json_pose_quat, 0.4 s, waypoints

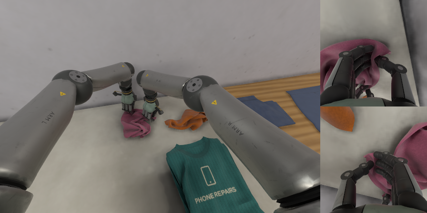R 627 50 21, -1 1 -100, -70 71 1, 3, tips 0 -8 141, 23 9 144, 0 12 145, -23 10 144. L 691 187 19, -1 0 -100, 95 -32 -1, 4, tips 0 9 142, 23 -9 143, 0 -13 145, -23 -12 145. Base. Head 0 48. Camera 134 1 665, 67 0 -74, 0 -100 0
{"right": {"position": [0.627, 0.050, 0.021], "rotation": [0.000, -0.378, 0.926, 0.007], "gripper": 0.003, "thumb": [0.000, -0.008, 0.141], "index": [0.023, 0.009, 0.144], "middle": [0.000, 0.012, 0.145], "ring": [-0.023, 0.010, 0.144]}, "left": {"position": [0.691, 0.187, 0.019], "rotation": [0.003, -0.811, -0.585, 0.001], "gripper": 0.004, "thumb": [0.000, 0.009, 0.142], "index": [0.023, -0.009, 0.143], "middle": [0.000, -0.013, 0.145], "ring": [-0.023, -0.012, 0.145]}, "base": [0.000, 0.000, 0.000], "head": [-0.002, 0.837]}

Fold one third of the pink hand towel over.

{"right": {"position": [0.625, 0.050, 0.017], "rotation": [-0.002, -0.379, 0.925, 0.005], "gripper": 0.000, "thumb": [0.000, 0.007, 0.133], "index": [0.023, 0.001, 0.142], "middle": [0.000, 0.001, 0.142], "ring": [-0.023, 0.003, 0.142]}, "left": {"position": [0.687, 0.187, 0.017], "rotation": [0.002, -0.811, -0.585, 0.004], "gripper": 0.000, "thumb": [0.000, -0.008, 0.134], "index": [0.023, -0.001, 0.142], "middle": [0.000, -0.001, 0.142], "ring": [-0.023, -0.001, 0.141]}}
